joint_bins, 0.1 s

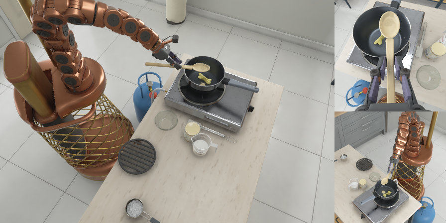R joints 21 0 12 29 127 -8 35, 540 -258 257, 63 -29 -72, -42 -91 0, 20. Torso joints 581. Camera 223 -995 1085, 18 51 -84, 94 -33 0

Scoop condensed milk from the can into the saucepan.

135 128 132 128 123 128 122 0 128
